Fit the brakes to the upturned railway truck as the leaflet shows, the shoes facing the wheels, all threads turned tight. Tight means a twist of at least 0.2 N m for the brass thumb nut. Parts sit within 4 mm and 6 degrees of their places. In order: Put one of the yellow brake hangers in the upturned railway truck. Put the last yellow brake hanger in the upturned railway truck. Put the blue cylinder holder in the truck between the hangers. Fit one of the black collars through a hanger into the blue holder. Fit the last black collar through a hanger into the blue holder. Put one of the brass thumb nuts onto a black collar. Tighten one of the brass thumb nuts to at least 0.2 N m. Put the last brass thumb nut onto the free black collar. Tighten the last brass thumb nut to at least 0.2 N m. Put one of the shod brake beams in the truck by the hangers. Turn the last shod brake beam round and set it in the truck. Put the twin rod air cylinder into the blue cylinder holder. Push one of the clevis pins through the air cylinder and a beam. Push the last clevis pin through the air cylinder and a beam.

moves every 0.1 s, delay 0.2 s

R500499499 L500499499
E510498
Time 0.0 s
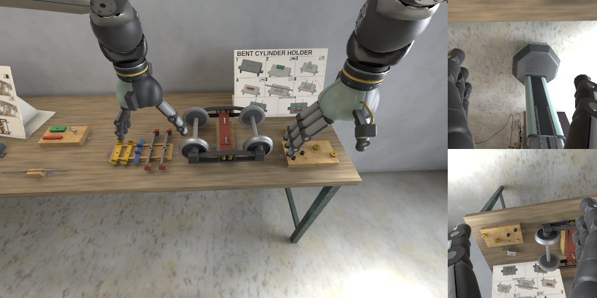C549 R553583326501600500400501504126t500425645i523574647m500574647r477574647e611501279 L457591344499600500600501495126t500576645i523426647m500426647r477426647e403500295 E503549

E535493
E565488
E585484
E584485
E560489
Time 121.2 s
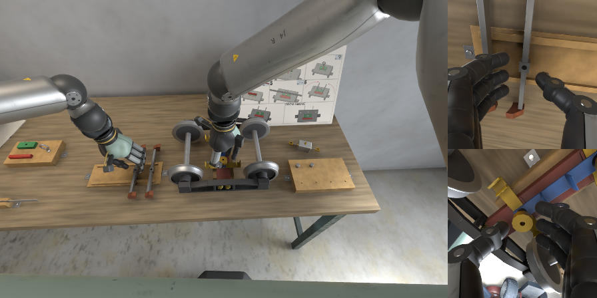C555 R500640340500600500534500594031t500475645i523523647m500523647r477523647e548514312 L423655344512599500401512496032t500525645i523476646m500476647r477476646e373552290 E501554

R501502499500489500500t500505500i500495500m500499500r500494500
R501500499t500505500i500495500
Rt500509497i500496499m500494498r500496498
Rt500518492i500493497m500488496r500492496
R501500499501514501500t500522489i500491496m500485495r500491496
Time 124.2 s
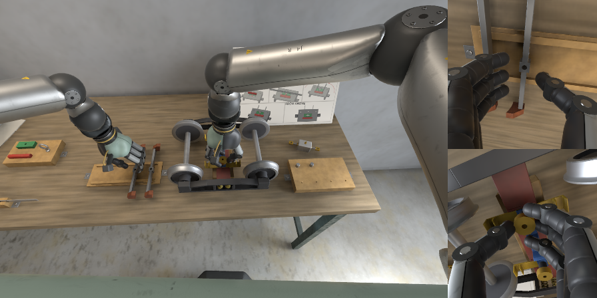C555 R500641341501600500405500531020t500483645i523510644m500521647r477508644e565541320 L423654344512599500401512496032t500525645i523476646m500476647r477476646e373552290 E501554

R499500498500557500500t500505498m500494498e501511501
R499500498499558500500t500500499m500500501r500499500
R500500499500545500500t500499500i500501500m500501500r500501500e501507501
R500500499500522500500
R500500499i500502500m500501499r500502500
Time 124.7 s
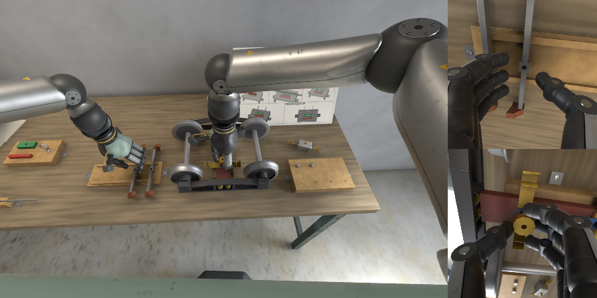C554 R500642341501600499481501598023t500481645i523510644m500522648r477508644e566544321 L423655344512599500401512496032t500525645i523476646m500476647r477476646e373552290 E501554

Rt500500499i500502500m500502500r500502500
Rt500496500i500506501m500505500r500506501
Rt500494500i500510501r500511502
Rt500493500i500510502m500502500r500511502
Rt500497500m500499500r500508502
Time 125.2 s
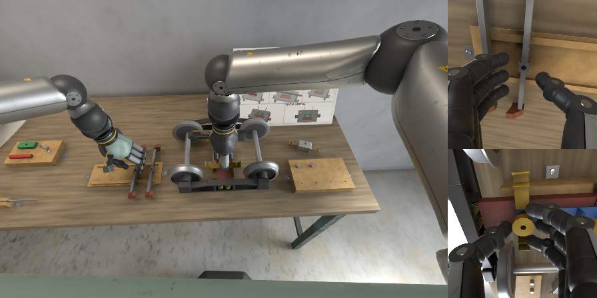C555 R500642341501600499491501600029t500478645i523514645m500525647r477513644e566545321 L423655344512599500401512496032t500525645i523476646m500476647r477476646e374552290 E501554

R501498499500498501500i500504501r500505501
R500494499500488501500
R500491498501476500500e496487499
R500493498501461500500i500501500e494485499
R501496499500449500500e494484498
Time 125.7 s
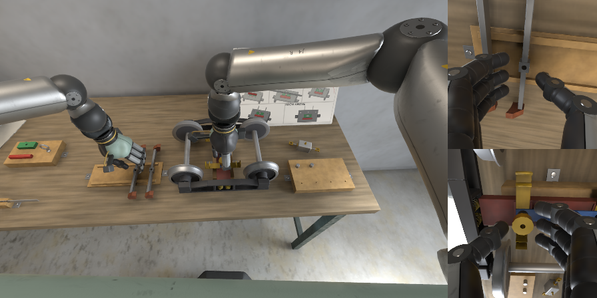C555 R500641340500600499479501598033t500474645i523523647m500525647r477523646e566544321 L423655344512599500401512496032t500525645i523476646m500476647r477476646e373552290 E501554

R502499500500443500500
R502500500500442500500
R501499499500443500500
R501499499501443500500e492483497
R501499499501442501500
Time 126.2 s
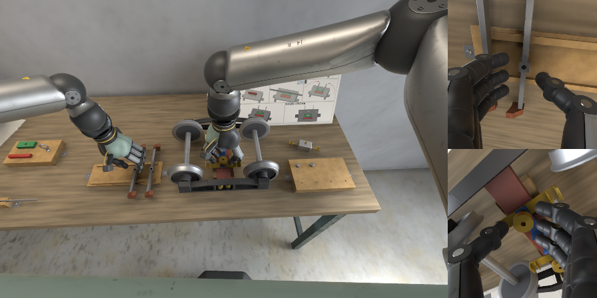C555 R500639341500600500407501537033t500474645i523524647m500525647r477524646e564535320 L423654344512599500401512496032t500525645i523476646m500476647r477476646e373552290 E501554

R501498499500442500500
R501499499500442500500e489485496
R500499500500442501500
R500499499500442500500
R501499499501442500500e486484494
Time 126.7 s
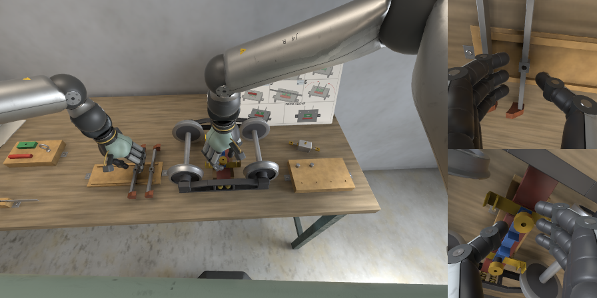C555 R500639341500600500424500436033t500474645i523524647m500525647r477524646e559527318 L423655344512599500401512496032t500525645i523476646m500476647r477476646e374552290 E501554

R500499499501442500500
R500499499500442500500
R501499499500441500500e490492496
R501499499500442501500e495497498
R501499498500442501500e498500500
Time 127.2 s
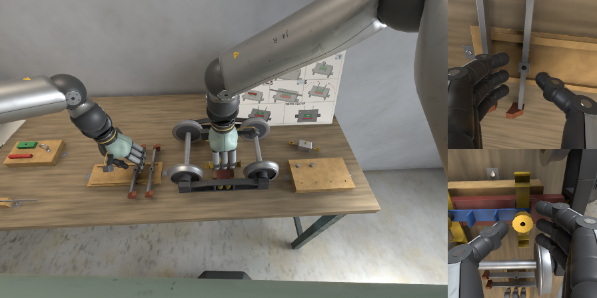C555 R500639341501600500522500402033t500474645i523524647m500525647r477524646e553518315 L423655344512599500401512496032t500525645i523476646m500476647r477476646e374552290 E501554

R501499498500442500500e500502501
R501499499501442500500e499503501
R500500498500442500500e497501500
R500499498500443501500e498500500
R501499498500443501500e498500500
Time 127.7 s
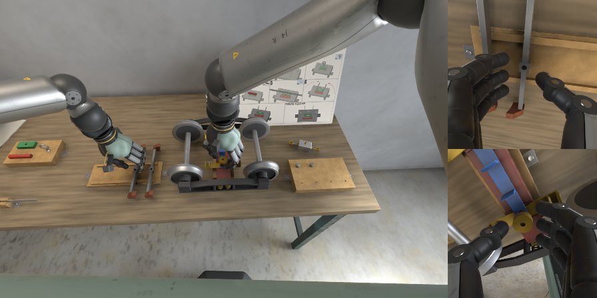C555 R499639341500600500597500474033t500474645i523524647m500525647r477524646e552517314 L423655344512599500401512496032t500525645i523476646m500476647r477476646e374552290 E501554

R502499499501442500500e498500500
R502499498501441500500e499502501
R501500498500442500500
R501502499500444500500t500502500i500498500m500497499r500499500
R501504499500455501500t500505500i500495500m500494499r500495500
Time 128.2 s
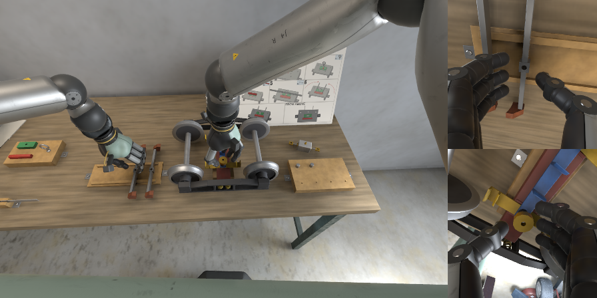C555 R499640340500600500568500574033t500474645i523524647m500525647r477524646e551516314 L423655344512599500401512496032t500525645i523476646m500476647r477476646e374552290 E501554

R501505499500468501500m500494500
R501504499500483500500t500505500i500495500m500495500r500495500
R502501499500494500500t500505500i500495500m500501500r500495500
Rt500505500
Rt500505498i500498499m500496499r500498499
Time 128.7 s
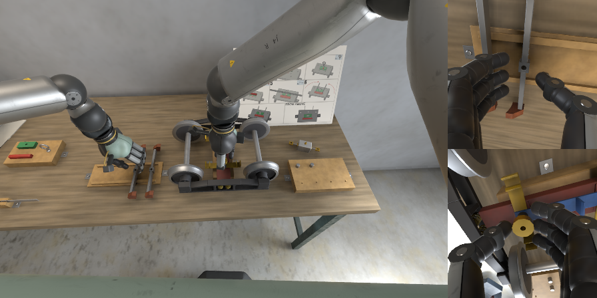C555 R499642341501600500512500599023t500479645i523518647m500520647r477518646e546514312 L423655344512599500401512496032t500525645i523476646m500476647r477476646e374552290 E501554

R501499499501505500500t500515493i500494497m500489497r500494497
R501499499500525500500t500523488i500489495m500484495r500489495
R500500500500546500500t500521489r500491496e519520511
R501500501500555500500t500520490m500482494r500494498e527531515
R502499501500557500500t500518492i500498500r500498500e525531513
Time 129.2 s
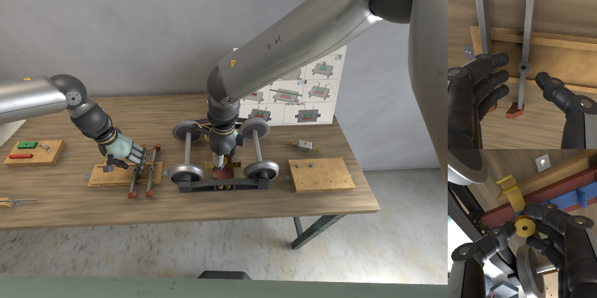C554 R499642340500600500537500593019t500484643i523509643m500521647r477509643e548515313 L423655344512599500401512496032t500525645i523476646m500476647r477476646e374552291 E501554

R502499501500558500500t500517493
R503499500500559500500m500482495r500501501
R503499500500559500500t500516493i500501501m500483495
R503500499499558500500t500514494i500502501m500484495r500502501
R503500499499558500500t500513495m500485496r500502501
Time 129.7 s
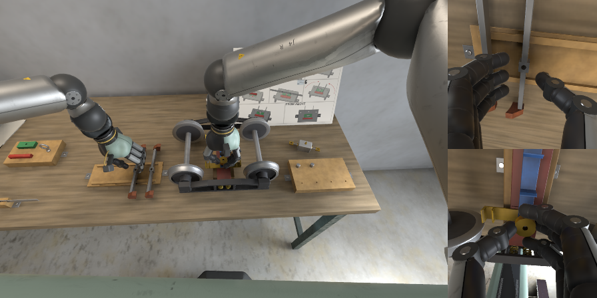C555 R499642341500600500600500502019t500484644i523506643m500521647r477506643e560530319 L424655344512599500401512496032t500525645i523476646m500476647r477476646e374552290 E501554

R503500498499559500500t500511496i500503501m500486496r500503501e504516503
R503500498500558499500t500510496e502510502
R503500497500558499500t500510496m500487496r500502501
R502500497499558500500t500510496i500502501m500488497r500502501
R502500497499558500500e505516502
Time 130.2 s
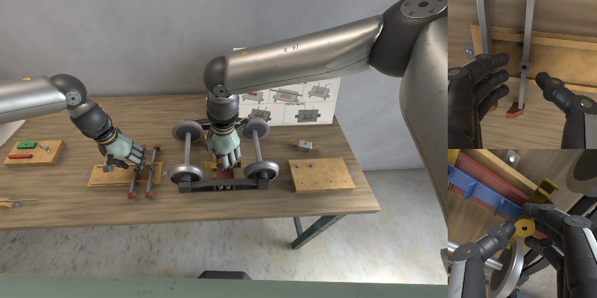C555 R499642341500600500548500412020t500483644i523508644m500520647r477509644e563538320 L423655344512599500401512496032t500525645i523476646m500476647r477476646e374552290 E501554

R502500497500559500500e499503500
R501500497500559500500
R501500497499557500500e499502500
R501500497499558500500e497497500
R500500497500557500500t500509496e497499500
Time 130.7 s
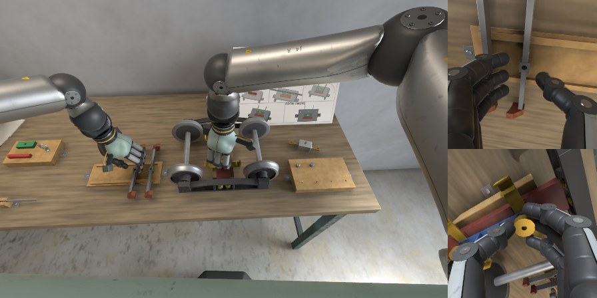C555 R500641341500600500454500411020t500483644i523510644m500520647r477510644e565541320 L423654344512599500401512496032t500525645i523476646m500476647r477476646e373552290 E501554

R500500497500557500500m500489496e499502501
R500500498500558500500e500505501
R500501498500558500500t500511496m500489496e498500500
R500500498500558500500m500488496e498502500
R500499499500558500500t500513495i500499499m500487496r500499499e498499500
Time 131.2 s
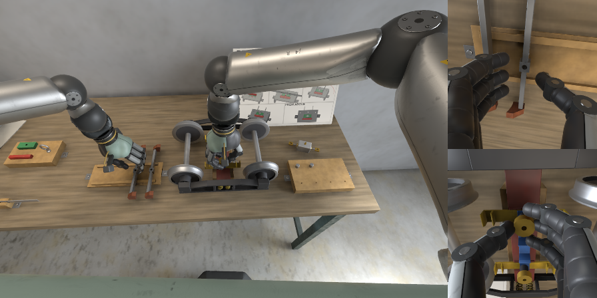C555 R500642341501600500400501499020t500483644i523510644m500520647r477510644e565541321 L423655344512599500401512496032t500525645i523476646m500476647r477476646e373552290 E501554

R500500499500558501500
R500500500500558501500t500510496m500490497e499501500
R500500500499558500500t500503499i500500501m500496499r500500501
R500500500500554500500t500499500i500501501m500501500r500501501e499508501
R501500501500534500500i500502501r500502501
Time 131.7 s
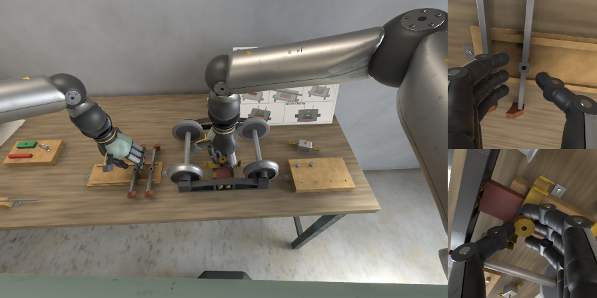C554 R500641341500600500453500588020t500483644i523509644m500520647r477509644e565541321 L423654344512599500401512496032t500525645i523476646m500476647r477476646e373552291 E501554

R501500500t500499500i500502500m500501500r500502500
Ri500503500m500501500r500503500
Rt500498500i500504500m500503500r500504500
Rt500495500i500509501m500505500r500509501
Rt500493500i500510502m500503500r500509502
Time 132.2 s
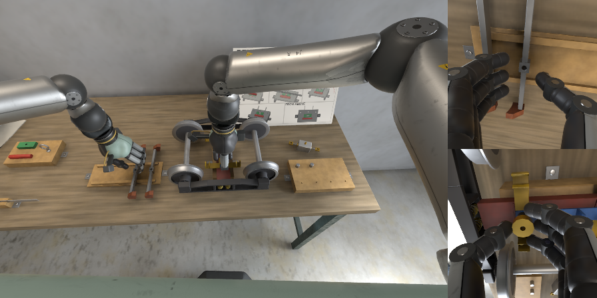C555 R500642341500600499491501600025t500479644i523512644m500522647r477513644e565544321 L423655344512599500401512496032t500525645i523476646m500476647r477476646e373552290 E501554

Ri500509502m500501500r500508502
R501498499500498500500t500498500m500499500r500505501
R501493498500488500500
R502490498501474500500r500502500
R502493498501459500500i500501500
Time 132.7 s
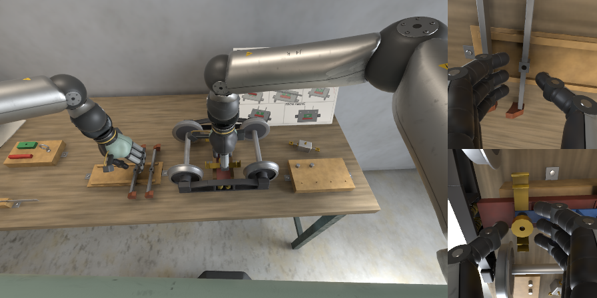C555 R500642341500600499488501599034t500474645i523523647m500525647r477522646e565544321 L423655344512599500401512496032t500525645i523476646m500476647r477476646e374552290 E501554

R501498499500448500500e495484498
R501499499500443500500
R501499499500442500500
R501499499500442500500e493486498
R502499499500442500500
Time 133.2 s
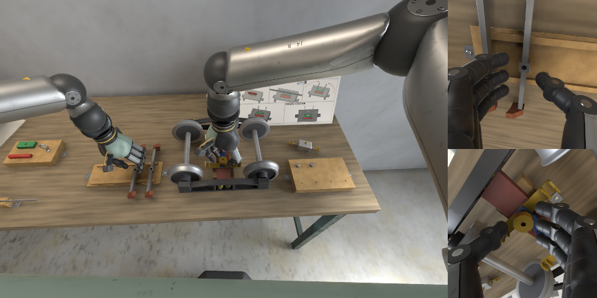C555 R500639341501600500416500555033t500474645i523524647m500524647r477524646e564536320 L423655344512599500401512496032t500525645i523476646m500476647r477476646e373552290 E501554

R502499500500442500500e491483496
R501499499500442500500
R500498499500442501500
R500499499500442501500e489486496
R501499500501442500500
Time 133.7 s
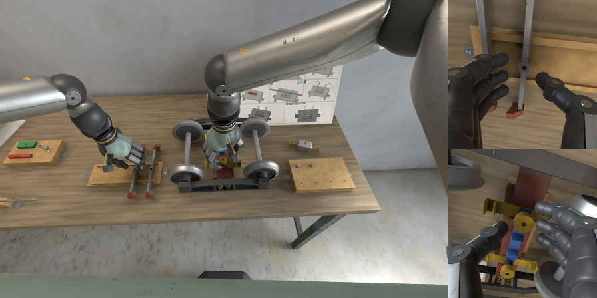C555 R500639341500600500418500442033t500474645i523524647m500524647r477524646e559526318 L423655344512599500401512496032t500525645i523476646m500476647r477476646e374552290 E501554

R501499499501442500500
R501499498500442500500e485486494
R501499499500442500500
R500499499500441500500e491493496
R500499498500442501500e498501500
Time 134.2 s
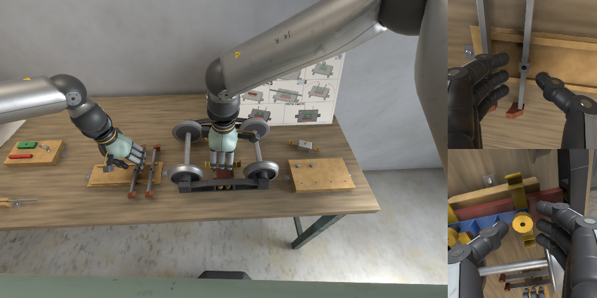C555 R500640341501600500502500400033t500474645i523524647m500524647r477524646e554519315 L423655344512599500401512496032t500525645i523476646m500476647r477476646e374552290 E501554

R501499499500443501500e499501500
R501500499501442501500e498501500
R501500498501442500500e499503501
R501499498500442500500e499502501
R501499498500442500500e498502501
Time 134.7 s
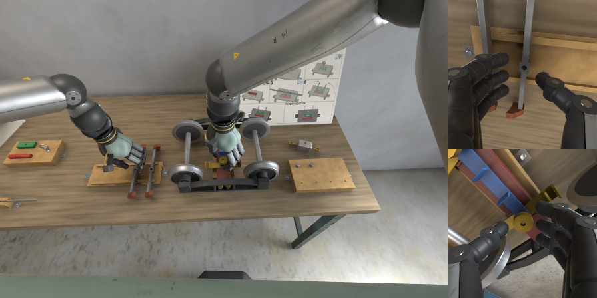C555 R499639341500600500594500466033t500474645i523524647m500524647r477524646e552517314 L423655344512599500401512496032t500525645i523476646m500476647r477476646e373552290 E501554

R501499498501442500500e499502501
R501499498500442501500e498500500
R501499498500442501500e497499499
R501500499501442500500
R501502498500445500500t500501500i500498500m500497500r500498500
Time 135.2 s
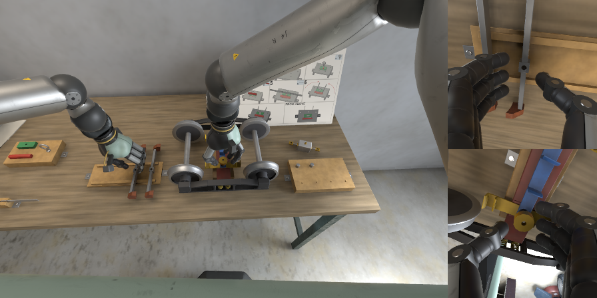C555 R499640340500600500581500559033t500474645i523524647m500524647r477524646e551517314 L423655344512599500401512496032t500525645i523476646m500476647r477476646e374552290 E501554

R501504499500456500500t500505500i500495500m500494500r500495500
R501506499500469501500t500508500i500495500
R501504499500484501500t500504500i500495500m500500499r500495500
Rt500504500i500495500m500500499r500495500
Ri500499500m500498499r500499500
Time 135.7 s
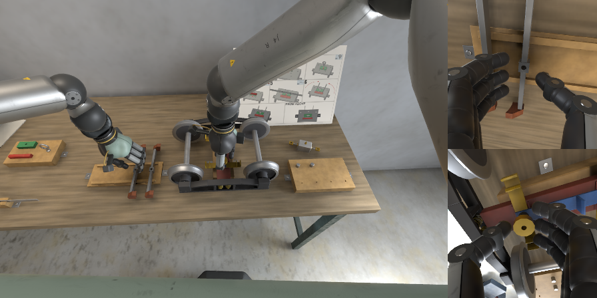C555 R499642340500600500514500599025t500479645i523520647m500522647r477520646e547514312 L423655344512599500401512496032t500525645i523476646m500476647r477476646e374552290 E501554

Rt500510496i500495498m500492498r500496498
R501499499500506500500t500519491i500491496m500487496r500492496
R501499499500526500500t500524488i500488495m500484495r500489495e511512507
R500499500500547500500m500483495r500491497e523525514
R501499501500557500500t500523489i500494498m500480494e526531515
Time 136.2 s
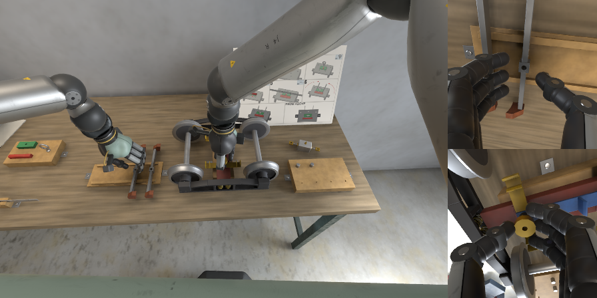C554 R499642340500600499520501598021t500483643i523511644m500522646r477512644e547514312 L423655344512599500401512496032t500525645i523476646m500476647r477476646e374552290 E501554

R502499502500558500500t500521489i500498499m500479493
R503499502500559499500t500520491i500498500m500478493r500498500
R503499501500558499500t500518492i500500501
R504499500500559500500t500517493i500501501m500480494r500501501
R504499500500559500500t500515493i500502501m500481494r500502501
